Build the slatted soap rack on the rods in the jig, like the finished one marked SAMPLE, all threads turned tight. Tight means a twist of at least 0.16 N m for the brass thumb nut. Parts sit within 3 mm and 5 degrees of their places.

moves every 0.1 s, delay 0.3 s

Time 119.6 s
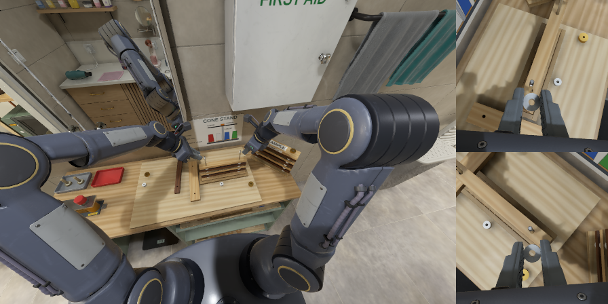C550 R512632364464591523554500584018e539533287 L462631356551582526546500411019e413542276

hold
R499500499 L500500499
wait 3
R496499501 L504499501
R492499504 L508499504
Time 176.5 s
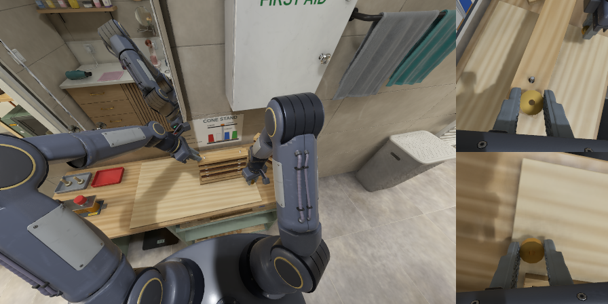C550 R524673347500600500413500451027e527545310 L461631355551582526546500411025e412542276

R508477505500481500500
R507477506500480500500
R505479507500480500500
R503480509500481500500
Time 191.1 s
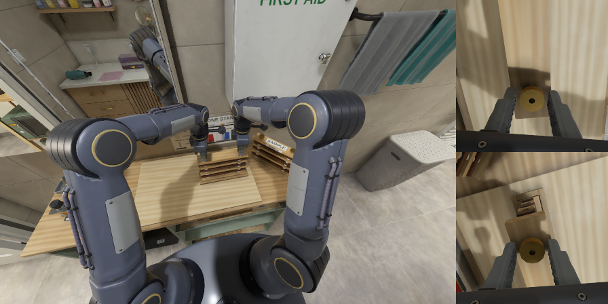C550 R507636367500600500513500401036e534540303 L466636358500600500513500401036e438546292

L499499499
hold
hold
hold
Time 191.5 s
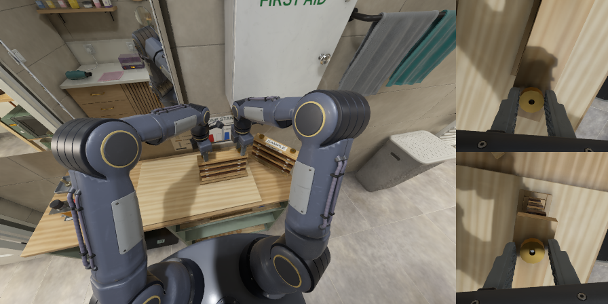C550 R507636367500600500546500411032e538541304 L466636358500600500545500411026e441546291

hold
hold
R500499499500508500500 L499500499501508500500
R500499499500519500500 L499500499501518500500
R499500499500534500500 L499500499500534500500
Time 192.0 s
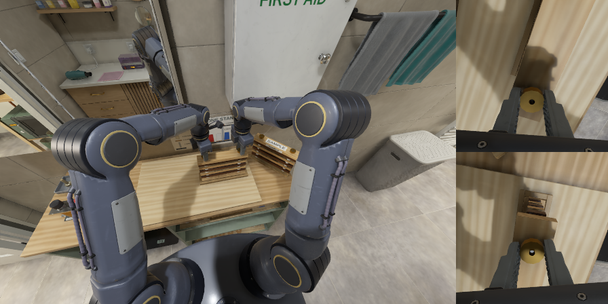C550 R507636367500600500546500411027e538541304 L466636358500600500545500411025e440546291

R499500499500548500500e484499497 L499500499500548500500
R499500499500555500500 L499500499500556499500
R499500499500557500500 L499500499500557500500
R500500499500558501500 L499500499500558500500
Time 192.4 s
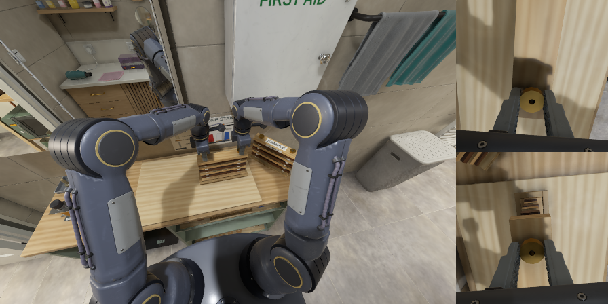C550 R507636367500600500503500400027e534540303 L466636358500600500503500400025e437546292

R500500499500557501500 L500500499500557500500
R500500499500556500500e480501495 L500500499500556500500
R500500499500556500500 L500500499500557500500
R500500499500557500500 L500500499500557500500
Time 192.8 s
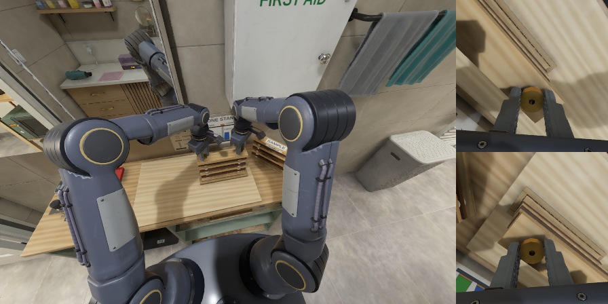C550 R507636367500600500429500429027e528540301 L466636358500600500429500430025e432548294

R500500499500556500500 L500500499500556500500
R500500499500558500500 L500500499500557500500
R500500499500558501500e476505496 L501500499500558500500e485510508
R500500499500556501500 L501500499500557500500
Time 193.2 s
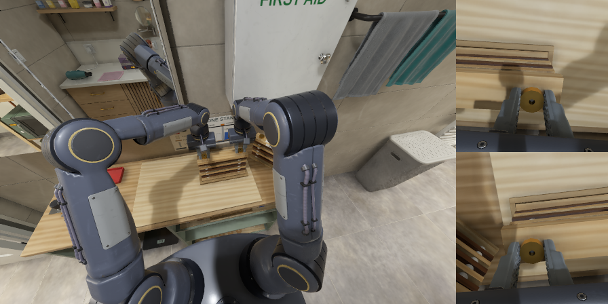C550 R507636367500600500400500501027e520540299 L466636358500600500400500502025e426551296

R500500499500556500500 L501500499500557500500
R500500499500557500500 L501500499500557500500
R500500499501556500500 L501500499500556500500
R500500499501556500500 L502500499500556500500
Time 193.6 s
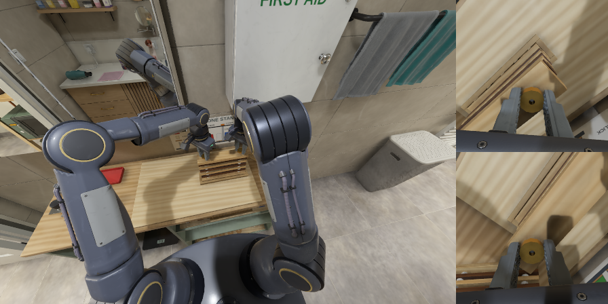C550 R507636367500600500433500574027e511542297 L466636358500600500433500574025e421554298

R501500499500553500500e475512498 L502500499500554500500
R501500499500541500500 L502500499500541500500
R500500499500526500510 L502500498500526500511
R500500499500513500509 L502500498500513500500
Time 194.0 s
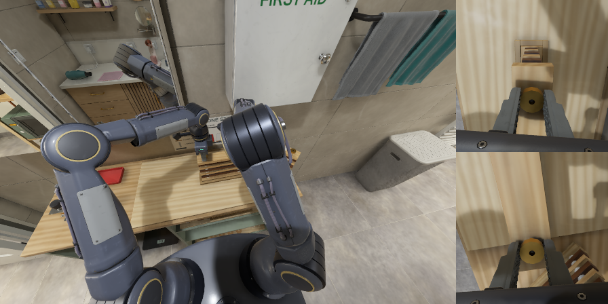C550 R507636367500600500506500600027e501546295 L466636358500600500507500600025e417558300

hold
L502500498500501500500
R501499499
R501499499
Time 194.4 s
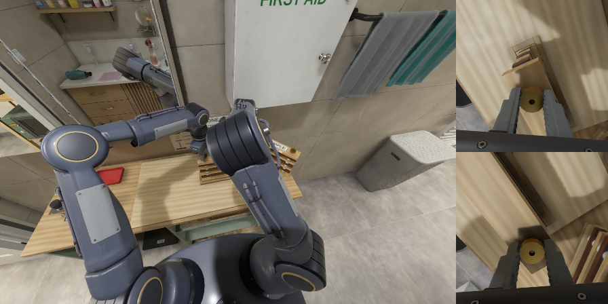C550 R507636367500600500530500595036e498547295 L466636358500600500531500595036e415559301

hold
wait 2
R500499499501492500500 L500499500500492500500
R500499499501482500500 L499499500500481500500
R501499499500466500500 L500499500500465500500e505497499
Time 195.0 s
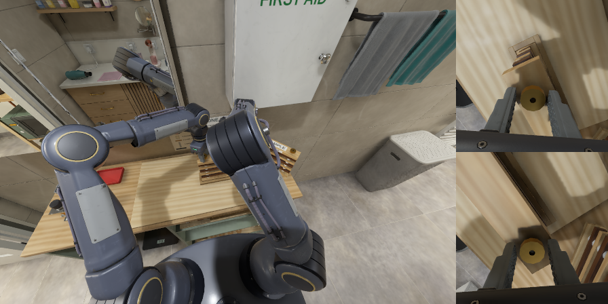C550 R507636367500600500530500595036e498547295 L466636358500600500531500595036e416559301

R501500499500453500500 L500499499500452500500
R501499499500445500500 L500499499500446500500
R500499499500444500500 L500499499500444500500
R500499499500444500500e521494506 L501499499500444500500
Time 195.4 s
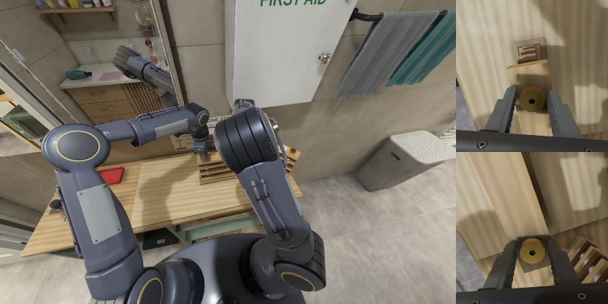C550 R507636367500600500486500599036e504544295 L466636358500600500486500599036e418557300

R500500499500443500500 L500499499500443500500
R500499499500443500500 L500499499500443500500
R500499499500444500500 L500500499500444500500e510495497
R500499499500444500500 L501499499500443500500
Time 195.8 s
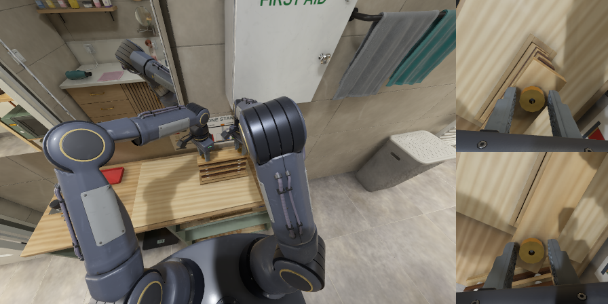C550 R507636367500600500425500566036e511542297 L466636358500600500425500567036e421554298

R500500499500444500500 L500499499500444500500
R500499499500444500500 L500499499500444500500
R500499499500443500500e515500505 L500499499500443500500
R500499499501444500500 L500499499500443500500
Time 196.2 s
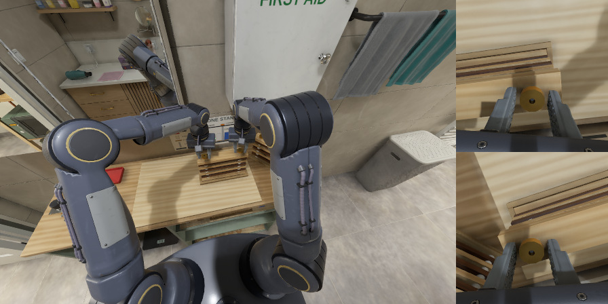C550 R507636367500600500402500482036e523540300 L466636358500600500402500483036e427550296

R500499499501444499500 L500499499500444500500
R500499499500443499500 L500499499500443500500
R500500499500443500500 L500499499500443500500
R500500499500443500500 L500500499501443500500e512497497
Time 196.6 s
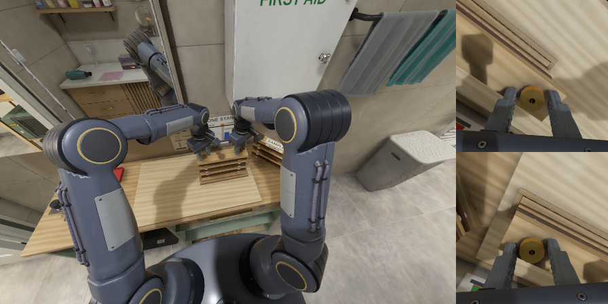C550 R507636367500600500437500422036e528540301 L466636358500600500437500423036e432548294

R500499499500445500500 L500500499501446500500
R500499498500458500500 L500499499500458500500
R500499499500473500464 L500499499500473500464
R500499499500487500500 L500500499500487500500
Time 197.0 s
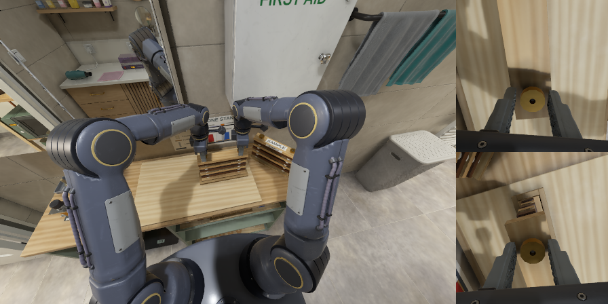C550 R507636367500600500522500402036e536540304 L466636358500600500521500402036e438546292

L499500498500495500500
hold
R499499499501500500500
hold
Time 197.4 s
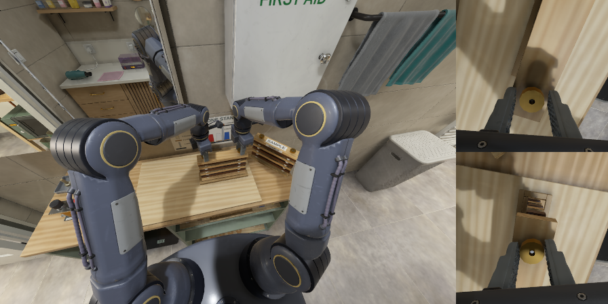C550 R507636367500600500546500411027e538541304 L466636358500600500545500411030e441545291

hold
hold
hold
L500499499
R499499499500504500500 L500499499500505500500
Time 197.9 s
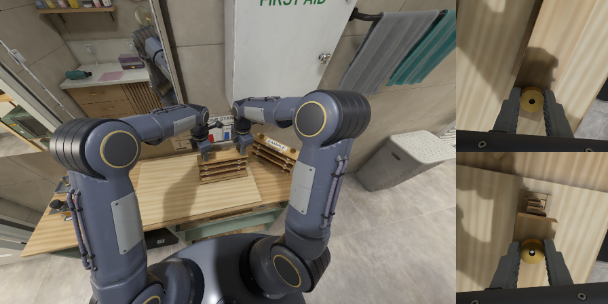C550 R507636367500600500546500411027e538541304 L466636358500600500545500411025e440545291

R499499499500512500500 L500499499500512500500
R499499499500526500500e490498497 L500499499500526500500
R499499499500542500500 L500499499500542500500
R499499499500553500500 L500499499500553500500
R499500499501557500500 L500499499500556500500
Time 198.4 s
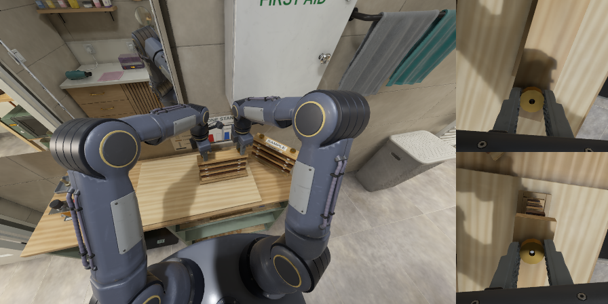C550 R507636367500600500536500407027e536540304 L466636358500600500535500406025e439546292

R499500499501558500500 L500499499500557500500
R499500499501557500500e481500495 L500499499500557500500
R499500499500558500500 L500499499500558500500
R500500499500557500500 L500499499500557500500
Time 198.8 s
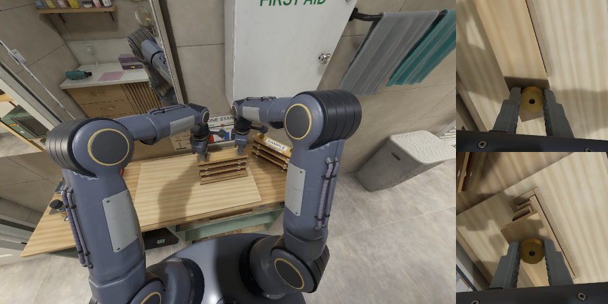C550 R507636367500600500464500407027e531540302 L466637358500600500463500407025e434547293

R500500499501556500500 L500499499500556500500
R500500499501557500500e479502495 L500499499500556500500e484508507
R500500499500557500500 L500499499500557500500
R500500499500557500500 L500499499500557500500
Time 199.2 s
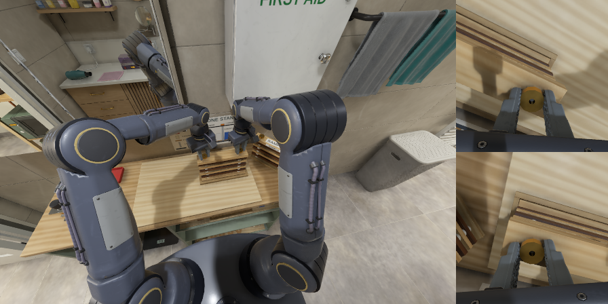C550 R507636367500600500412500453027e525540300 L466636358500600500411500454025e430549295

R500500499501557500500 L500499499500557500500
R500500499501556500500e475506496 L500499499500556500500
R501500499500557501500 L500499499500557500500
R501500499500556501500 L500499499500556500500
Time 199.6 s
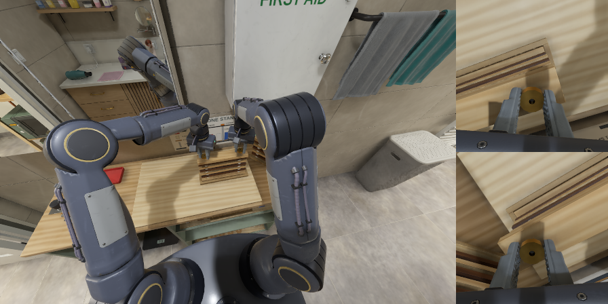C550 R507636367500600500409500541027e515541298 L466636358500600500409500542025e423553298

R501500499500556500500 L501499499500556500500
R501500499500557500500e473512497 L501499499500557500500e488513507
R501500499500548500500 L500499499500548500500
R501500499500533499500 L500500499500534500500
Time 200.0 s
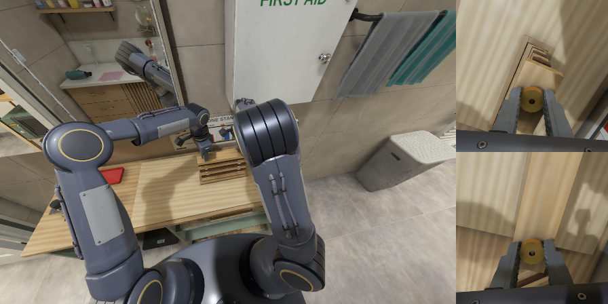C550 R507637367500600500467500595027e505544296 L466637358500600500468500595025e418557300

R501499499500519499510 L501499499500520500511
R501499499500509500509 L501499499500509500500
hold
hold
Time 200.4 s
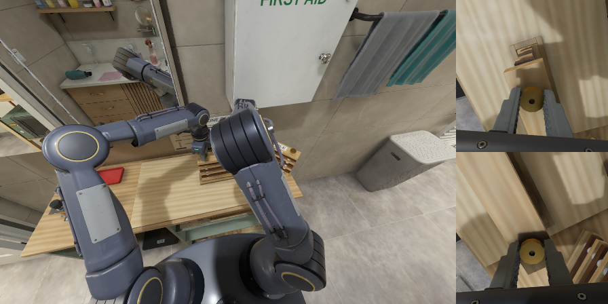C550 R507636367500600500526500597027e498547295 L466637358500600500527500596025e415560301

R500500499
hold
hold
hold
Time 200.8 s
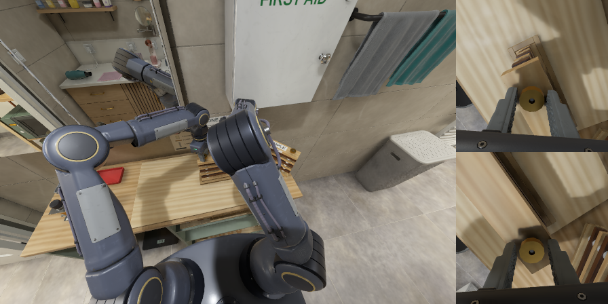C550 R507636367500600500530500595036e498547295 L466636358500600500531500595036e415560301

hold
R500499499501492500500 L500499499500492500500
R500499499501482500500 L500499499500482500500
R501499498500465500500 L500499499500465500500
R501499499500452499500 L500500499500452500500
R501499499500445499500 L500499499500445500500
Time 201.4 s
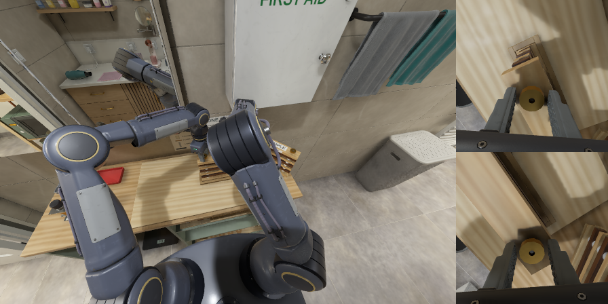C550 R507637367500600500527500596036e499547295 L466637358500600500528500596036e415560301

R500499499500444500500 L500499499500444500500
R500499499500443500500e522494506 L500499499500442500500e510493496
R500499499500443500500 L500499499500443500500
R500499499500443500500 L500499499500443500500
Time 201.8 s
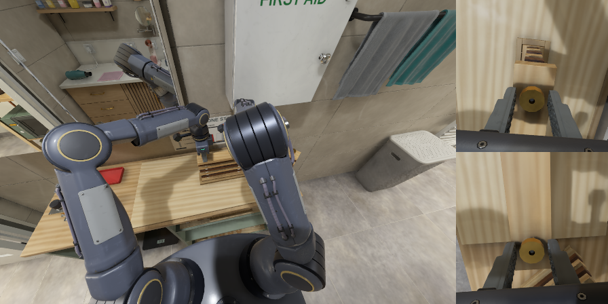C550 R507637367500600500458500591036e509542296 L466636358500600500459500591036e420555299

R501499499500443500500 L500499498500443500500
R500499499500444500500 L500500499500443500500
R500500499500444500500e516499506 L500499499500444500500
R500499499500443500500 L500499499500443500500
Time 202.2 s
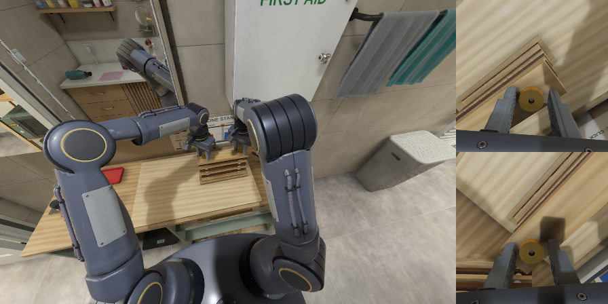C550 R507636367500600500405500531036e519540298 L466636358500600500405500532036e425552297

R500499499500444499500 L500499499500444500500
R500499499500443499500 L500499499500443500500e511496497
R500500499500444500500 L500499499500443500500
R500499499500444500500 L500500499500443500500
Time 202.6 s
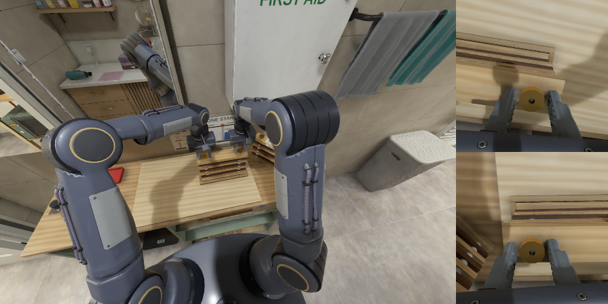C550 R507636367500600500412500453036e526540300 L466637358500600500411500454036e430549294

R500499499500443500500 L500500499500444500500
R500499498500442500500 L500499499500443500500
R500499499500447500500 L500499499500447500500
R500500499500459500500e506502503 L500499499500458500500
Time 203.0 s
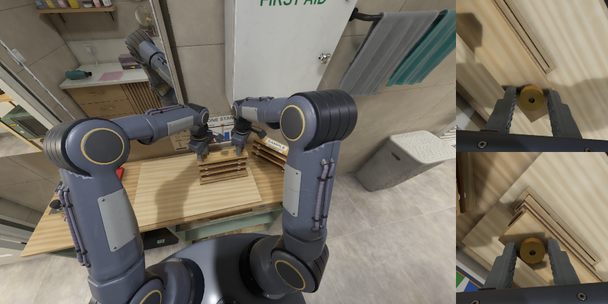C550 R507636367500600500473500404036e533540303 L466637358500600500473500404036e436547293

R499500499500473500464 L500499499500473500464
R499499499501486500500 L500499499501487500500
L500499499501495500500
hold
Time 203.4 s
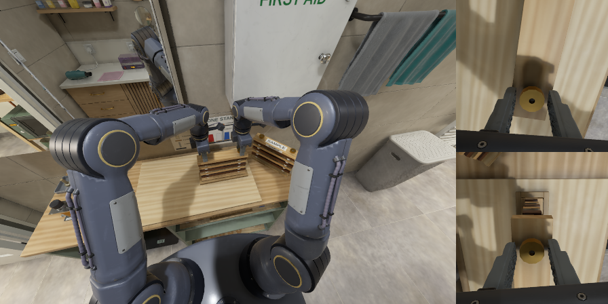C550 R507636367500600500538500408036e537541304 L466636358500600500538500408036e440546291

R500499499500500500500
hold
hold
hold
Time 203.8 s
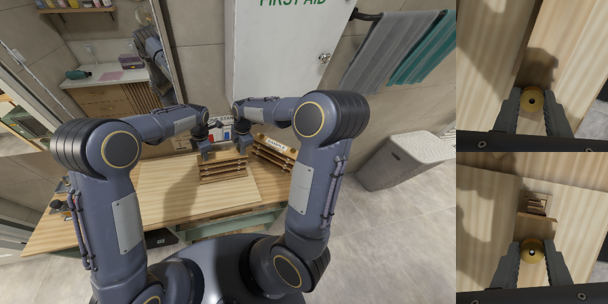C550 R507636367500600500546500411026e537540304 L466636358500600500545500411025e441545291

hold
R500499499500508500500 L500499499500508500500
R500499499500519500500 L500499499500519500500
R500499499500535500500 L500500499500535500500
R500499499500548500500 L500500499500548500500e484505506
R500499499500555500500 L499500499500555500500
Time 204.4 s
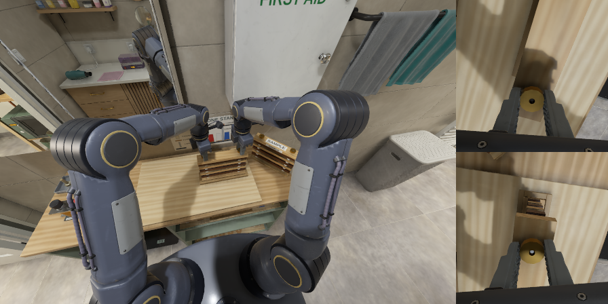C550 R507636367500600500535500406026e536540304 L466636358500600500534500406025e440546291

R500499499500557500500 L499500499500557500500
R500499499500557500500 L500500499500557500500
R500499499500557500500e481499495 L500500499500556500500
R500499499500557500500 L500500499500557500500
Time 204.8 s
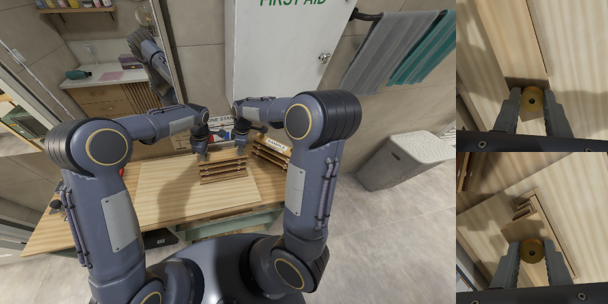C550 R507636367500600500463500407026e531540302 L466636358500600500462500407025e434547293

R500499499501557500500 L500500499500557500500
R500499499501556500500 L500500499500556500500
R500499499500556501500 L500500499500556500500
R500499499500557501500e477504495 L500500499500558500500e485510507
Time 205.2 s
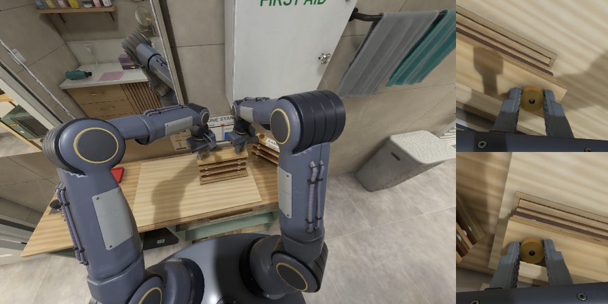C550 R507637367500600500411500454026e526540301 L466637358500600500411500454025e430549295

R500499499500556500500 L500500499500556500500
R500499499500557500500 L500500499500556500500
R500499499501557500500 L500500499500557500500
R500499499501556500500 L500500499500556500500
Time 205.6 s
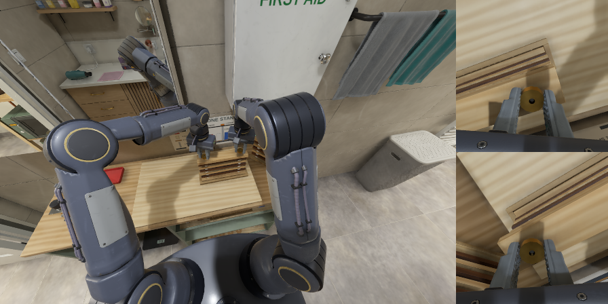C550 R507637367500600500409500541026e515541298 L466636358500600500409500541025e423553298

R500499499500556500500 L500500499500556500500
R500499499500556500500 L500500499500556500500
R500499499501554500500e475511498 L500500499500554500500e488512507
R500499499501541500500 L500500499500542500500
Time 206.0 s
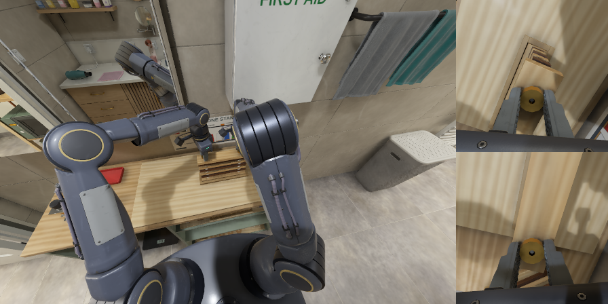C550 R507637367500600500458500591026e508543296 L466636358500600500458500591025e420555299

R500499499500526500510 L500500499500526500511
R501499499500513500509 L500500499500513500500
R501499499501505500500 L500500499500505500500
hold
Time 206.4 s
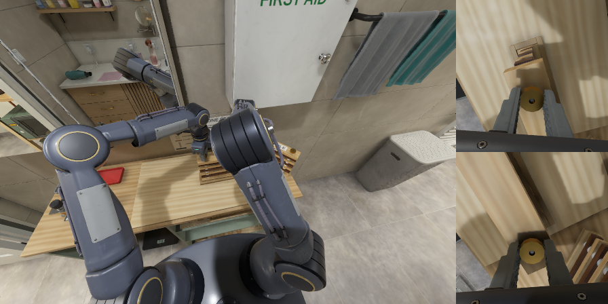C550 R507637367500600500526500597026e499547295 L466637358500600500526500596025e415560301

L500500499500500500500
L501499499
hold
hold
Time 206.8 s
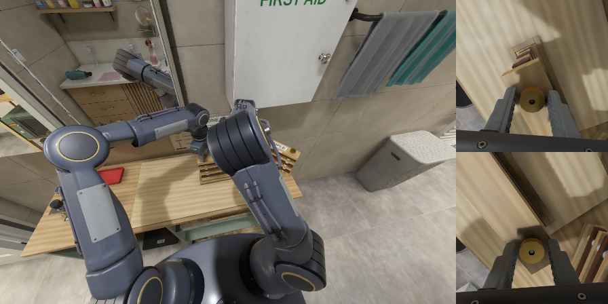C550 R507637367500600501531499595035e498547295 L466637358500600500531500595036e415560302

hold
R500500499500492500500 L500499499500492500500
R500500499500482500500 L500499499500482500500
R500499499500466500500 L501499499500466500500
R500499499500452500500 L501499499500452500500
R500499499500445500500e521492505 L501499499500445500500
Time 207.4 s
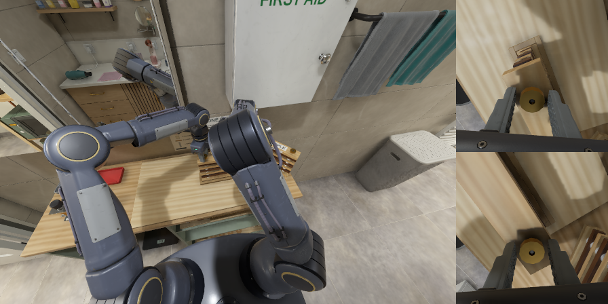C550 R507637367500600500519500598035e500546295 L466637358500600500520500598036e416559301

R500499499500443500500 L500499499500443500500
R500499499500443500500 L500499499500443500500
R501499499500443500500 L500499499500443500500e510493496
R501499499500442500500 L500499499500442500500
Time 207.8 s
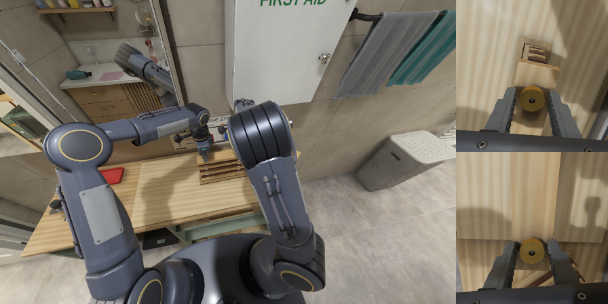C550 R507637367500600500458500591035e506543296 L466637358500600500458500591036e419557300

R500500499500443499500 L500499499500443501500
R500499499500443500500 L500499499500443501500
R500499499500443500500e517499506 L500499499500443500500
R500499499500444500500 L500500499500443500500
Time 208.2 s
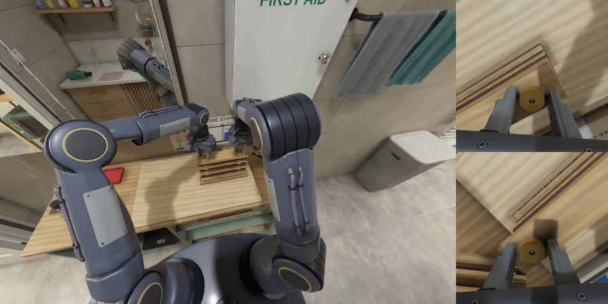C550 R507637367500600500402500522035e518540299 L466637358500600500403500523036e425552297

R499500499500444500500 L500500498500443500500
R500499499500444500500 L500499499501444500500e511495496
R501499499500444500500 L500499499501444500500
R500499498500443500500 L500499499500443500500
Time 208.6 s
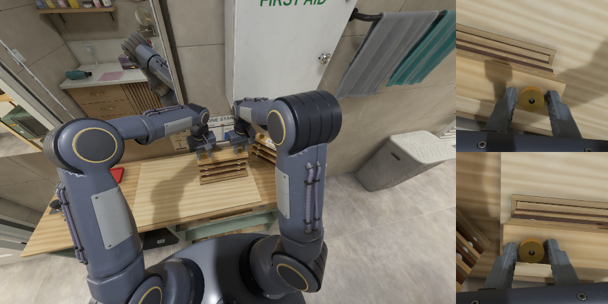C550 R507637367500600500412500453035e524540300 L466637358500600499412500453036e429550295

R500500499500444500500 L500499499500444500500
R500499499501443500500 L500499499500443500500
R500499499501447500500e510502504 L500499498500447500500
R500499498500458500500 L500499499500459500500
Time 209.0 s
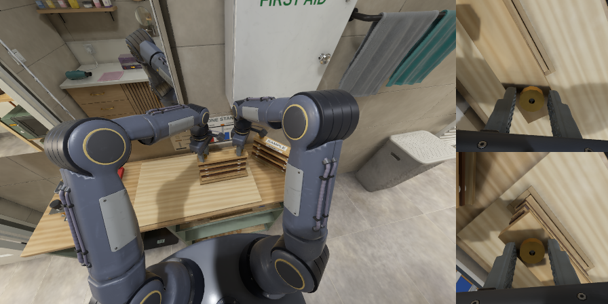C550 R507637367500600500484500401035e533540303 L466637358500600500483500401036e436547293

R499500499500473500464 L500500499500473500464
R500499500500487500500 L500500499500487500500
R500499499
hold
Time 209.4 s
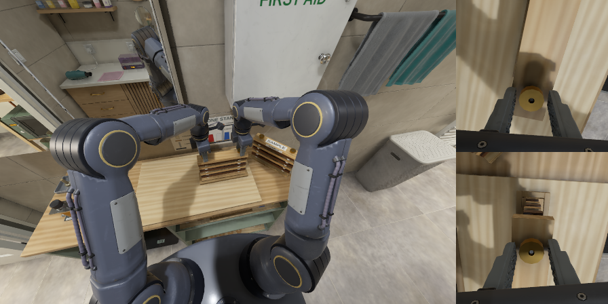C550 R507637367500600500542500409035e537541304 L466637358500600500541500409036e441546291

L499499499501500500500
hold
hold
L500499499500500500500
